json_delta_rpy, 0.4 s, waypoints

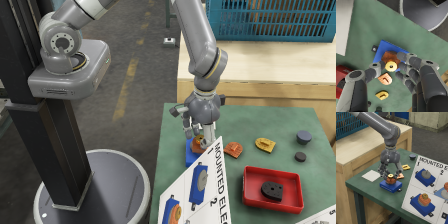R 534 -162 908, -1 3 -100, -44 90 3, 35, tips 0 -30 176, 30 21 176, 0 28 178, -30 21 177. Base. Camera 535 -818 1586, -12 74 -66, 99 14 -2

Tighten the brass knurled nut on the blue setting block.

{"arm": {"position": {"x": -0.5, "y": -0.2, "z": -0.7}, "rotation": {"roll": 0.1, "pitch": 0.0, "yaw": 30.5}, "grip": 0.26, "thumb": {"thumb_x": 0.0, "thumb_y": -2.9, "thumb_z": 0.0}, "index": {"index_x": 0.0, "index_y": 8.5, "index_z": 2.2}, "middle": {"middle_x": 0.0, "middle_y": 2.0, "middle_z": 0.0}, "ring": {"ring_x": 0.0, "ring_y": 7.5, "ring_z": 1.0}}, "base": {"forward": -0.1, "left": 0.0, "turn_left": 0.0}}
